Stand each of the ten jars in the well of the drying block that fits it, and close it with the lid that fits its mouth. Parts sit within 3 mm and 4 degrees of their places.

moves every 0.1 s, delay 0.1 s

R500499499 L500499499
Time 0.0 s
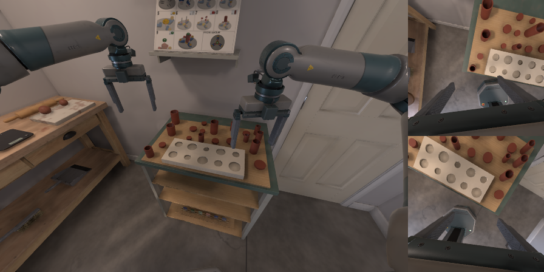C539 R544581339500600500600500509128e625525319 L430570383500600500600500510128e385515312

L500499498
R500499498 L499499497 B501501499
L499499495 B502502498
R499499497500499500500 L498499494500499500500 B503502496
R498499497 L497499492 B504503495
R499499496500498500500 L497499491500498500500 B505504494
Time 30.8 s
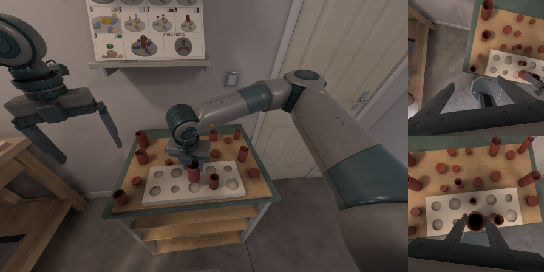C539 R491612333504597524599500483051e567537345 L420570321500600500590500543128e351515274

hold
R501502498
hold
hold
R501504499
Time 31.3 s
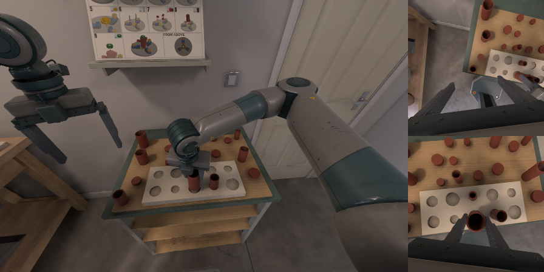C539 R491616331504597524599500483051e567540345 L420570320500600500590500543128e351515273

R501509499
R501512499
R501511499
R501509499
R501508499
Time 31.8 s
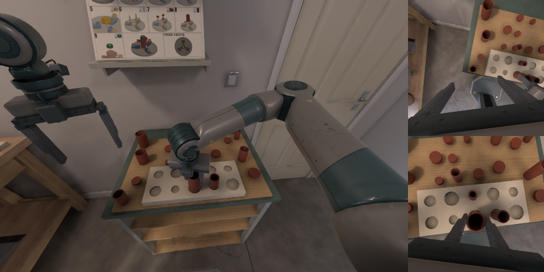C539 R491620331504597523599500483051e566543346 L420570321500600500590500543128e351515273

R501506499
R501505499
hold
hold
hold
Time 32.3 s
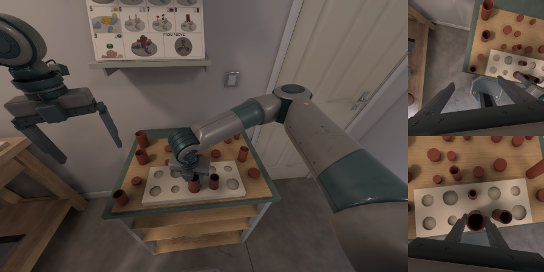C539 R491623331504597524599500483051e566545346 L420570321500600500590500543128e351515273

R501500499500500500517
hold
hold
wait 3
R501488499
R501476500
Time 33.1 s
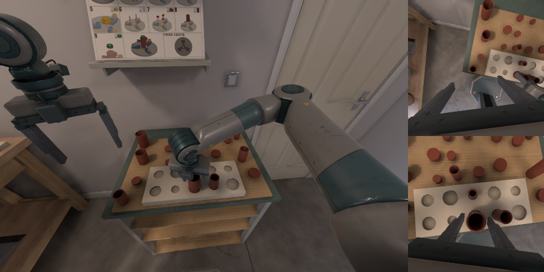C539 R491623331504597523599500483068e566544346 L420570321500600500590500543128e351515273

R502460502
R504453506500500500503
R507460520
R511476534e524487496
R515494548e528500497
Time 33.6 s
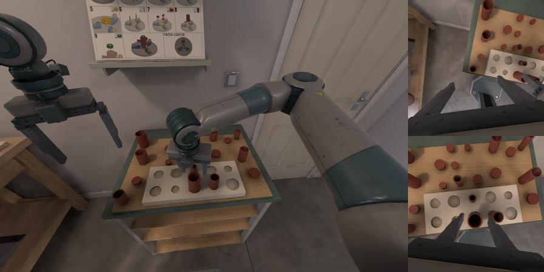C539 R492607336504597524599500483071e572534344 L420570321500600500590500543128e351515274

R518504555e528506497
R519510559
R518512559
R518512559
R518512559
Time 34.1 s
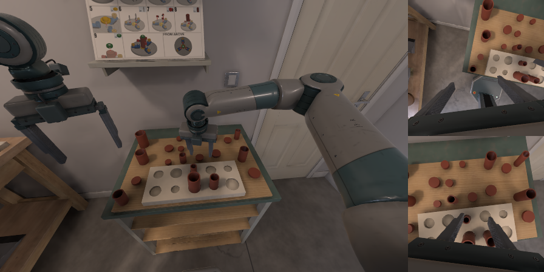C539 R500610360504597523599500483071e582538343 L420570320500600500590500543128e351515273

R518512559
R519512559
R518512559
R518512560
R517512560
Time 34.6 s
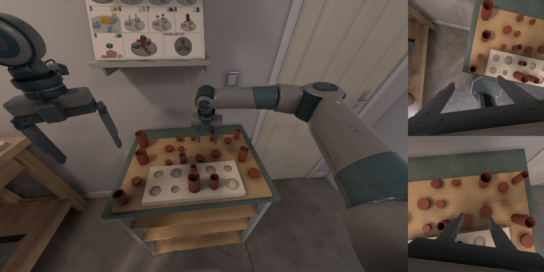C539 R508615386504597522599500483071e585544343 L420570320500600500590500543128e351515273

R517513559
R517513558
R517514556
R514514546
R510513535
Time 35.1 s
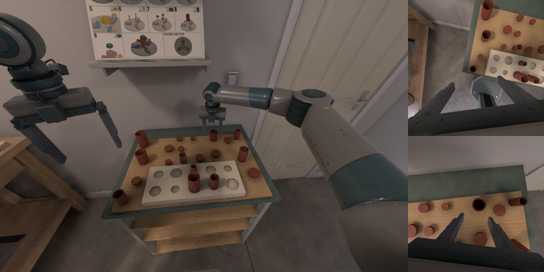C539 R515621412504597522599500483071e579549344 L420570320500600500590500543128e351515273

R506508519
R502504508
hold
hold
hold
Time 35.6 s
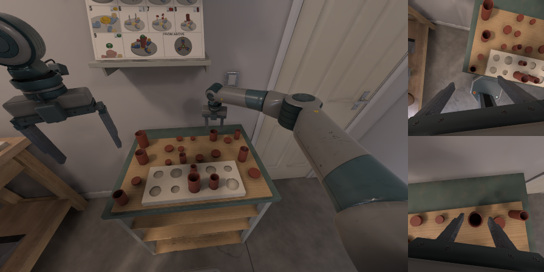C539 R517624419504597523599500483071e576551345 L420570320500600500590500543128e351515273

R501506499
R501514499
R501521498
R500521499
R501517499
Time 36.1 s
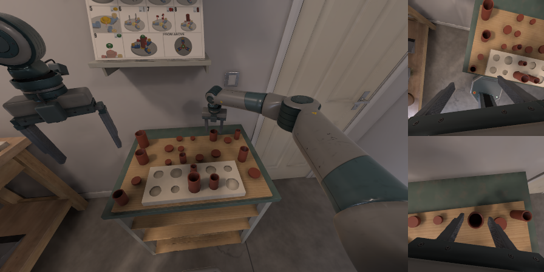C539 R517630419504597523599500483071e576555345 L420570320500600500590500543128e351515273

R501511499
hold
R501502498
hold
hold
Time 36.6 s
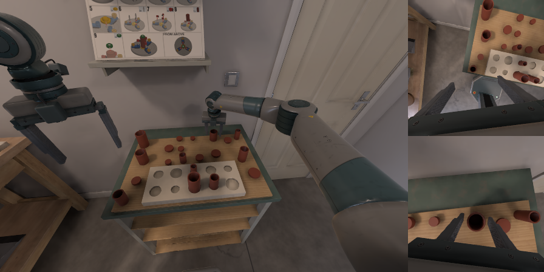C539 R517634419504597523599500483071e576556345 L420570320500600500590500543128e351515273

R501499499500500501475
hold
hold
hold
hold
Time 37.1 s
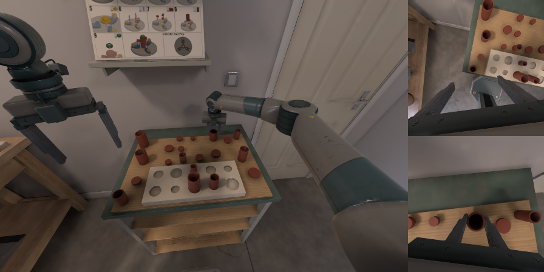C539 R517634419504597523599500483048e576556345 L420570320500600500590500543128e351515273

hold
R500487496
R500475491
R498465475
R497464457
R495471442e526477494
R495480435e524482494
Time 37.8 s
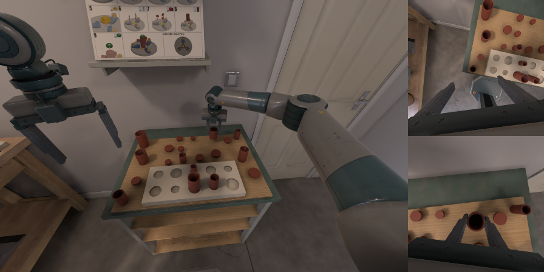C539 R516623409504597524599501483048e584548343 L420570320500600500590500543128e351515273

R495490432
R495496431
R494499430
R494501429
R493502429
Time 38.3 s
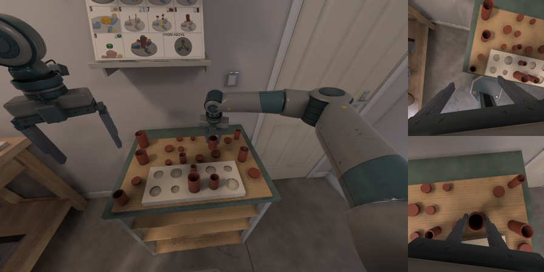C539 R513620380503597524599501483048e592545341 L420571320500600500590500543128e350515273

R494504432
R495506442
R497508455
R499506473
hold
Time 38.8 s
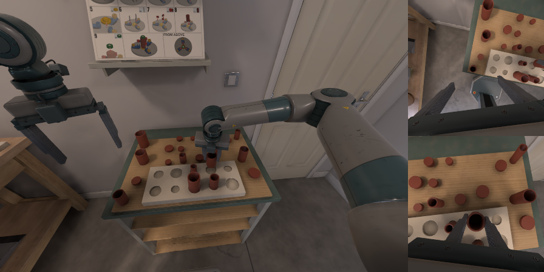C539 R510622356503597524599501483048e592546341 L420570320500600500590500543128e351515273

hold
R500500498
hold
R500500499
R501504499
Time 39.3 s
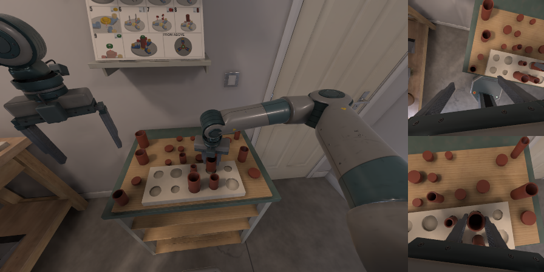C539 R510623354504597523599501483048e592547341 L420571320500600500590500543128e351515273

R501508499
R501511499
R501511499
R501510499
R501509499
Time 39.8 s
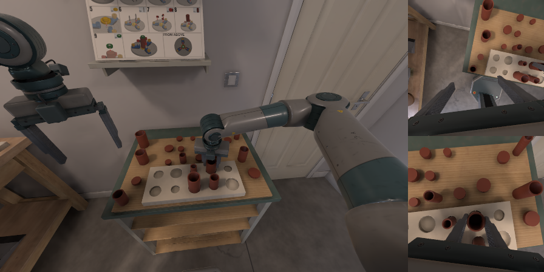C539 R510627354504597523599500483048e592550341 L420571320500600500590500543128e350515273

R501507499
R501505499
hold
hold
R501500499500500500517
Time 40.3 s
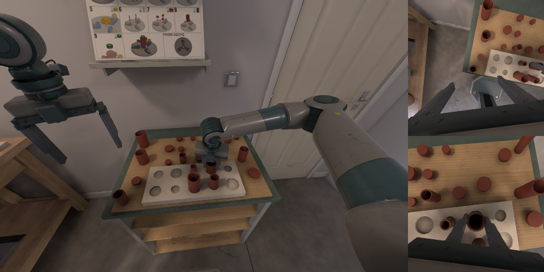C539 R510630354504597523599500483048e591551341 L420570320500600500590500543128e350515273

hold
hold
hold
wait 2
R501488499e498489500 L493507497500501500500
R501476500e501481499 L483516495500502500500
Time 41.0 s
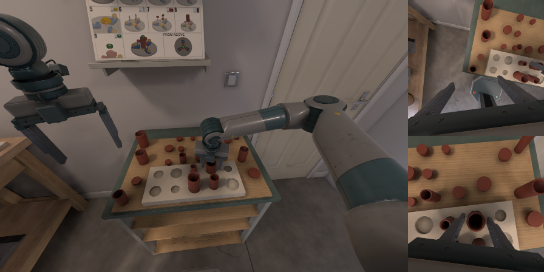C539 R510629354504597523599500483065e591551341 L419571320500600500590500543128e350516273

R502459502e501474498 L470529492500504500500
R504453505500500500491e505473496 L461538490500505500500
R512458517 L456542490500506500500
R521474529 L454545489500506500500
R529490541 L455544490500507501500
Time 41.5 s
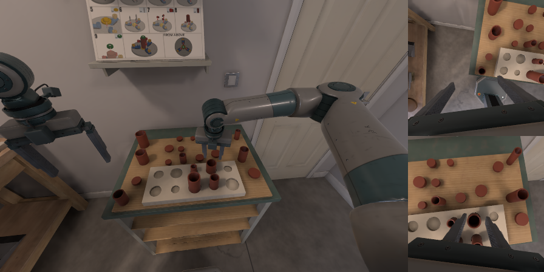C539 R514613359504597523599500483056e596540339 L403587317501600500593499536128e341530261

R534501547 L457543490500506501500
R536507551 L463537491500505501500
R536508552 L470529492501504501500
R536508552501500499500 L483516495
R536507552 L493506497
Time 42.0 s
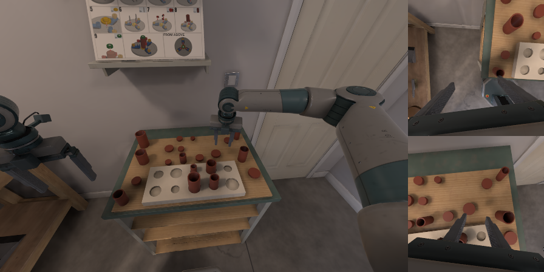C539 R528615381504597523599500483056e605543336 L387603314500600500596500529128e335542247

R536508552
R536508552
R535509551
R535508551
R534509551e492507504
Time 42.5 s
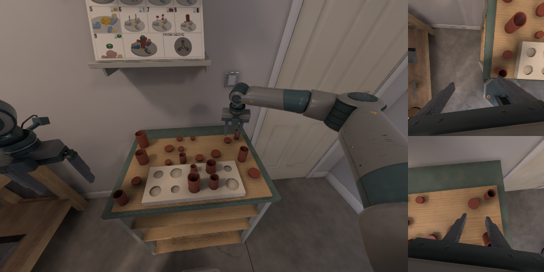C539 R544619404504597523599500483056e607547335 L387603314500600500596500529128e335542246

R533510549
R527511541
R521511530
R512507517
hold
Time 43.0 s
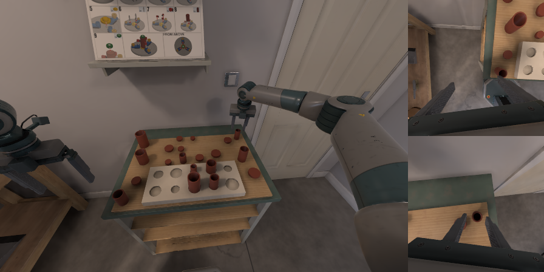C539 R555624421504597523599500483056e603550337 L387603314500600500596500529128e335542246

hold
hold
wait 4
L502498499
hold
hold
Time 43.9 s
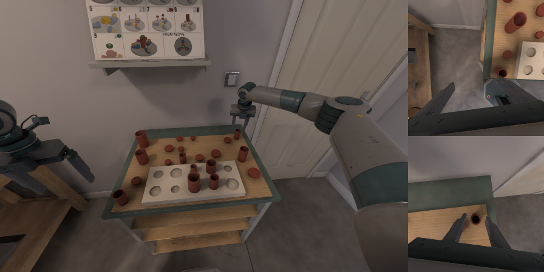C539 R555624421504597523599500483056e603550337 L387603314500600500596500529128e335542246

hold
R501507499
R501515499
R501521499
R501521499
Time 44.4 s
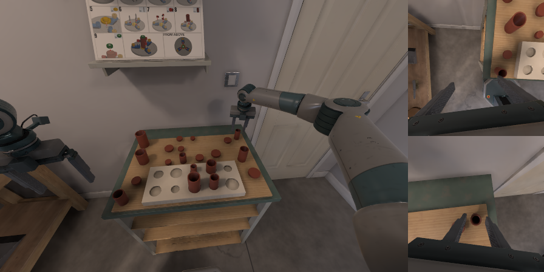C539 R555628421504597523599500483056e603553337 L387603314500600500596500529128e335542247

R501517498
R501512498
R501505499
hold
hold
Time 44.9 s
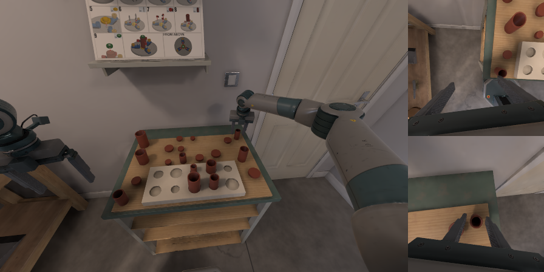C539 R556633421504597523599500483056e603555337 L387603314500600500596500529128e335542246

hold
R501499499500500500475
hold
hold
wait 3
R499488497
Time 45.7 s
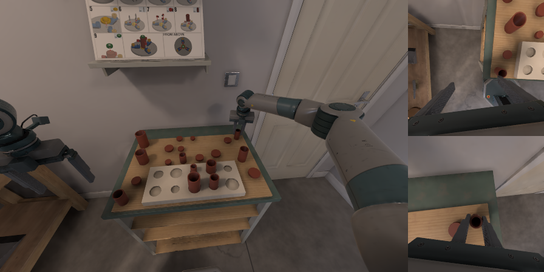C539 R556633421504597523599500483033e603555337 L387603314500600500596500529128e335542246

R496477493
R486466483
R476463472
R467466462
R462472457
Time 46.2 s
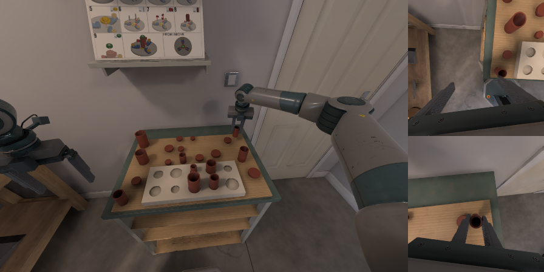C539 R548621413505597524599500483033e605548336 L387603314500600500596500529128e335542246

R460479454
R458483452
R458484452e488486504
R457484452
R458485451
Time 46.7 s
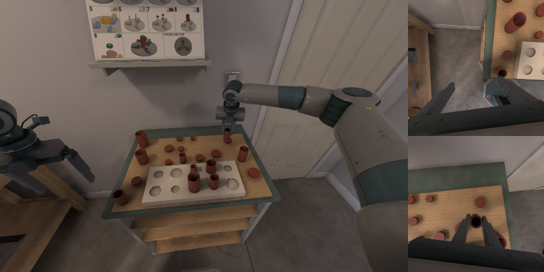C539 R530613394505597524599499483033e602542337 L387603314500600500596500529128e335542247

R458485451
R458485452
R458485453
R458485452
R458485451
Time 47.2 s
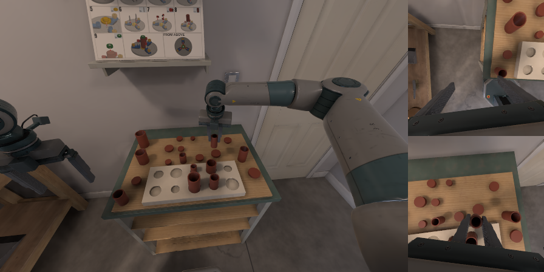C539 R511607373505597524599500483033e591537340 L387603314500600500596500529128e335542247

R459485452
R458485452
R459486452
R458488452e454486504
R458493451
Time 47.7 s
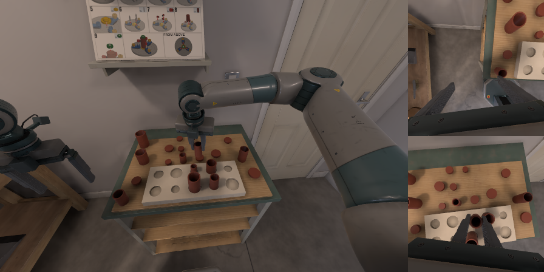C539 R492601352505597524599500483033e573531343 L387603314500600500596500529128e335542247

R458499452
R460511453
R463523457
R470538465
R478546474500500501500
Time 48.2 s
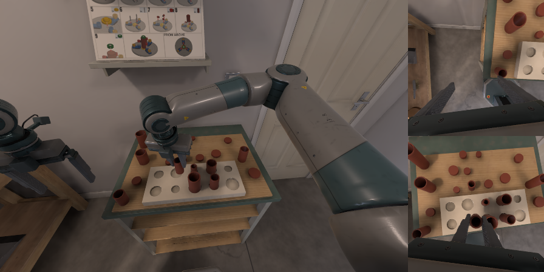C539 R474607334505597524599499483033e551533344 L387603314500600500596500529128e336542247

R488546484
R495538491
R499522496
R501509498
R501501499
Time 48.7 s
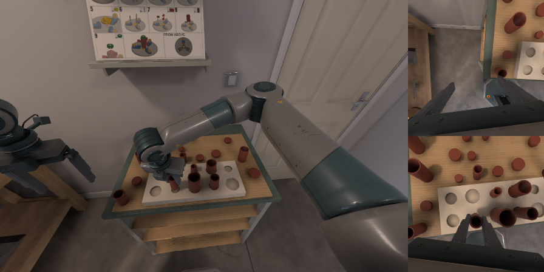C539 R470622330504597524599500483033e545543345 L388603314500600500596500529128e336542247

hold
hold
R501504499
R501509499
R501512499
R501511499
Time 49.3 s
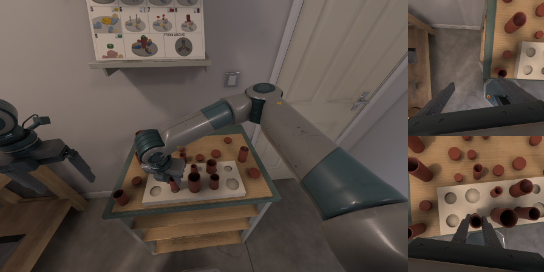C539 R471624330504597524599500483033e545545345 L387603314500600500596500529128e336542247

R501509499
R501508499
R501507499
R501505499
hold
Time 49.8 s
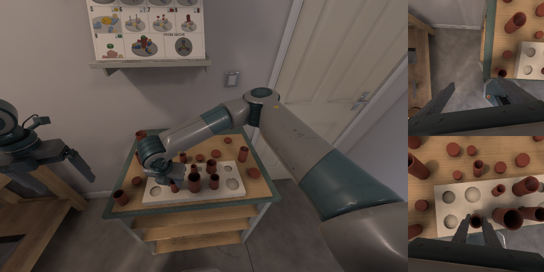C539 R471629330504597524599500483033e545547345 L387603314500600500596500529128e336542247

hold
hold
R501500499500500500517
hold
hold
hold
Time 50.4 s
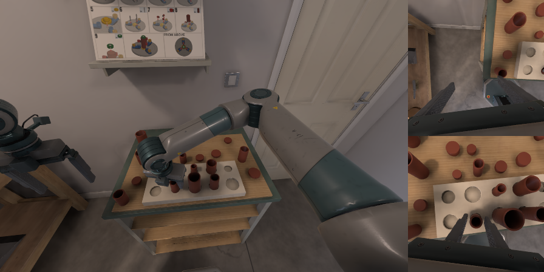C539 R470629330504597524599500483050e545548345 L387603314500600500596500529128e336542247

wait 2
R502488499
R502477500
R502463503499500501500
R502458507498500501509
R502466520497500501500
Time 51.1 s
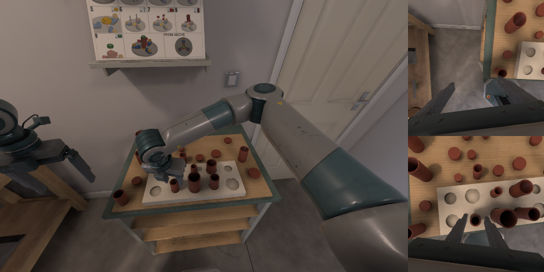C539 R471619331504597523599500483055e547541345 L388603314500600500596500529128e336542247

R503482533495500501500
R504500545493500501500
R505510552492500501500
R505515555492500501500
R505517556492500502500
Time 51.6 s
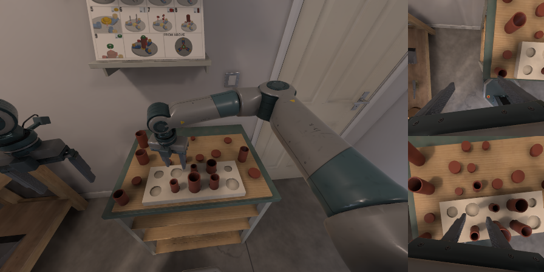C539 R472618350502599512599500483059e555544346 L387603314500600500596500529128e336542247

R504518555492500502500
R504518552492500502500
R504518543494500501500
R503516531496500501500
R502511517
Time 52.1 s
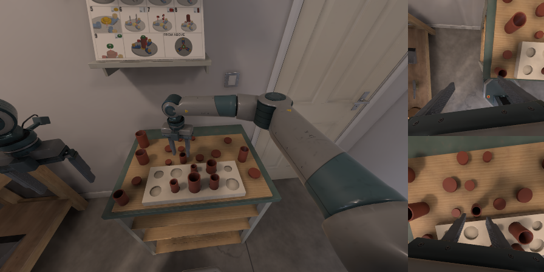C539 R474626371500600500599500483059e555552346 L387603314500600500596500529128e336542247

hold
hold
hold
hold
R501506499
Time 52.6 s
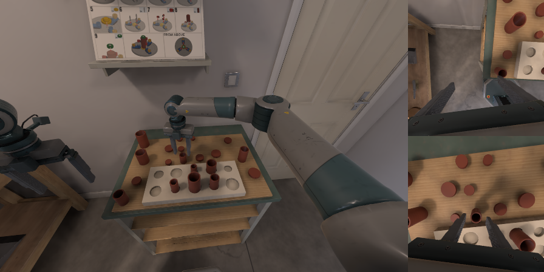C539 R474627373500600500599500483059e555553346 L387603314500600500596500529128e336542247

R501513499
R501520499
R501520499
R501516499
R501511499
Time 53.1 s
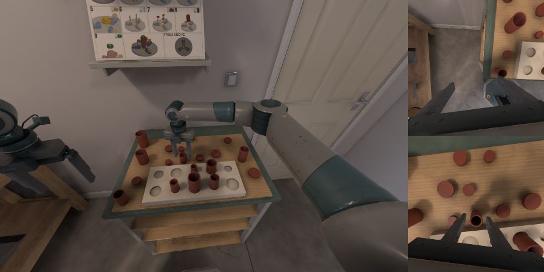C539 R474635373500600500599500483059e554557346 L387603314500600500596500529128e336542247

hold
R501501499
hold
hold
R501499499500500500475
hold
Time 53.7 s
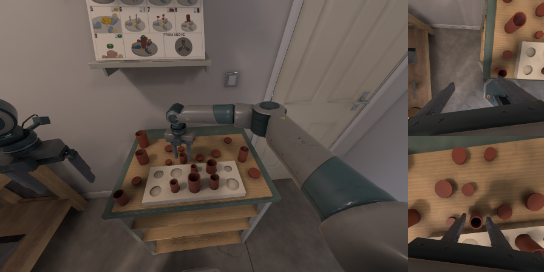C539 R474636373500600500599500483045e554558346 L387603314500600500596500529128e336542247

hold
hold
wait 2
R503488498
R506475498
R516459495
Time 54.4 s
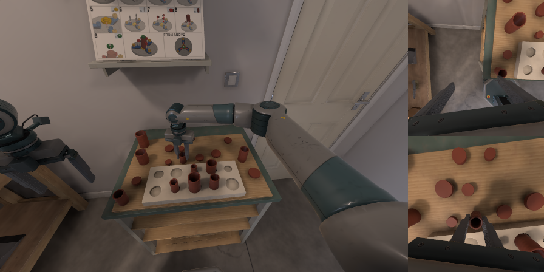C539 R474633372500600500599500483036e555556346 L387603314500600500596500529128e336542247

R527452491
R541454488e542472499
R550461485e549476497
R557469483e555481494
R560475481499500500500e557485491
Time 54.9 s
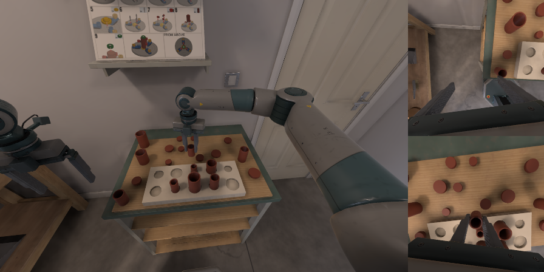C539 R491615368500600501599500483036e573545345 L387603314500600500596500529128e335542247

R563482480
R564487480
R565495481
R564504481
R557519482
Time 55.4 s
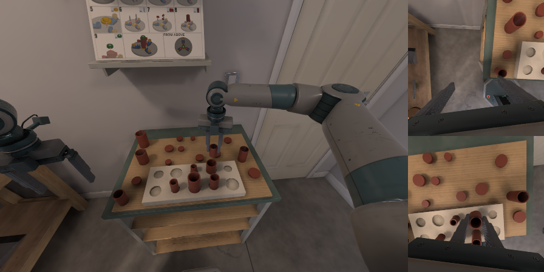C539 R518610359499600501599501483036e601543338 L387603314500600500596500529128e335542247

R548532485
R532538489e526520488
R518534494
R507522497
hold
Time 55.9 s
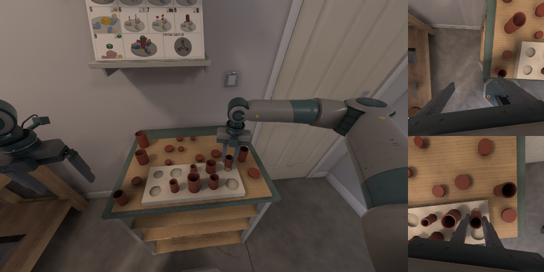C539 R531624355500600500599500483036e613550332 L387603314500600500596500529128e335542247

hold
hold
R501504499
R501509500
R501512500
R501511500
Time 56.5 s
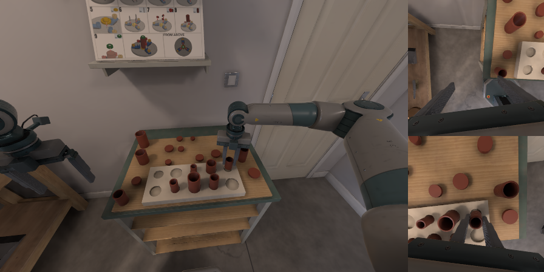C539 R531627355500600500599500483036e613552332 L387603314500600500596500529128e335542247

R501510499
R501509499
R501507499
R501505499
hold
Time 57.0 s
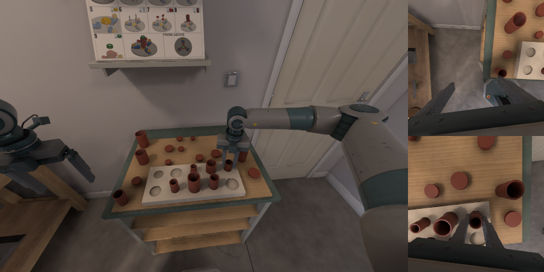C539 R531631355500600500599500483036e612555332 L387603314500600500596500529128e335542247

hold
R500500499500500500517
hold
hold
hold
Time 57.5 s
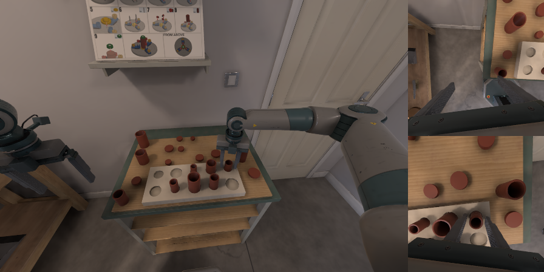C539 R531632355500600500599500483053e612555332 L387603314500600500596500529128e335542247

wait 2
R502487499
R503473500
R506456504
R512449509500500500515
R524457520e514478491
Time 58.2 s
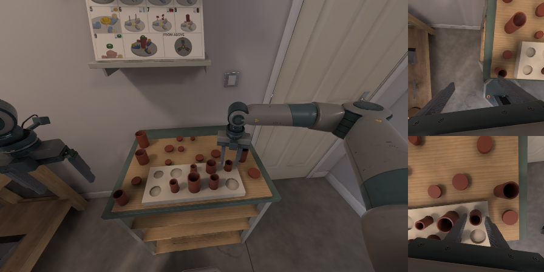C539 R532622356500600500599500483053e614548331 L387603314500600500596500529128e335542247

R536475530e519488488
R544497538e519499488
R546511540e519507488
R540518534
R530518525
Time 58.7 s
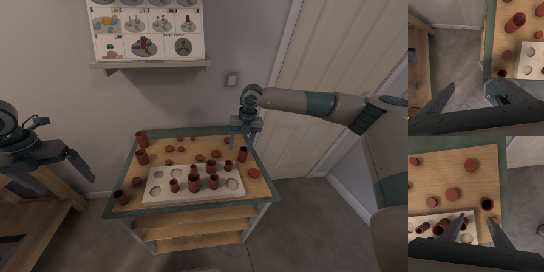C539 R548616370500600499599500483068e621547326 L387603314500600500596500529128e335542247

R517512514
hold
hold
hold
hold
